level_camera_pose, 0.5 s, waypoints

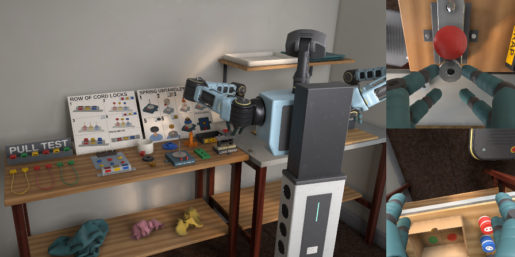R 759 571 1752, 0 100 0, -97 0 -26, 112, tips 19 -66 131, 19 66 131, -19 66 131, -19 -66 131. L 223 658 1826, 0 100 0, -42 0 91, 25, tips 18 20 130, 19 -21 131, -19 -20 130, -19 20 130. Base. Camera 1540, 0 33 94, 100 -1 0
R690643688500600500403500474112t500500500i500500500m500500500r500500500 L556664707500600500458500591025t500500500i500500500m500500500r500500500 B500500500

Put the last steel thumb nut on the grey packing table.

L556660707500600500458500591007t500486496i500520493m500519493r500481493
